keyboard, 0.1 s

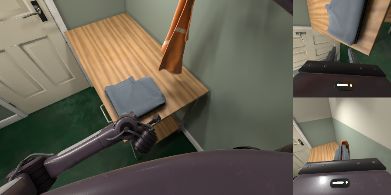R 154 174 605, -18 22 96, 98 0 19, 3. L -89 603 267, -40 66 64, 35 75 -56, 40. Base. Head -14 57. Camera 1575, 0 84 54, 100 0 0

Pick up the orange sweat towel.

R> x1
